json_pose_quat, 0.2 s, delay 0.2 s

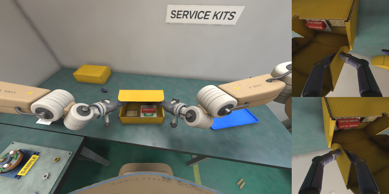R 433 -81 919, 73 37 -57, -21 92 32, 0, tips 0 -6 145, 0 8 147. L 435 126 920, 73 -38 -57, 22 92 -33, 0, tips 0 6 144, 0 -8 147. Base. Head 0 48. Camera 102 1 1331, 67 0 -75, 0 -100 0
{"right": {"position": [0.433, -0.081, 0.919], "rotation": [0.420, -0.025, 0.886, 0.195], "gripper": 0.000, "thumb": [0.000, -0.006, 0.145], "index": [0.000, 0.008, 0.147]}, "left": {"position": [0.435, 0.126, 0.920], "rotation": [0.417, 0.033, 0.886, -0.199], "gripper": 0.000, "thumb": [0.000, 0.006, 0.144], "index": [0.000, -0.008, 0.147]}, "base": [0.000, 0.000, 0.000], "head": [-0.002, 0.839]}

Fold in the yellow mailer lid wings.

{"right": {"position": [0.428, -0.089, 0.905], "rotation": [0.439, -0.087, 0.871, 0.203], "thumb": [0.000, 0.004, 0.140], "index": [0.000, -0.013, 0.136]}, "left": {"position": [0.430, 0.132, 0.905], "rotation": [0.439, 0.097, 0.869, -0.209], "thumb": [0.000, -0.003, 0.140], "index": [0.000, 0.012, 0.136]}}
